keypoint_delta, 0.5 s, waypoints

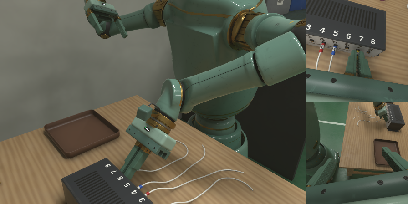R -142 212 936, 46 63 -63, -61 -29 -74, 110. L -59 419 461, -55 70 -45, -63 0 77, 5. Camera 464, 0 46 89, 100 0 0

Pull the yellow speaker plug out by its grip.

R500500500 L520498516503501495496500503
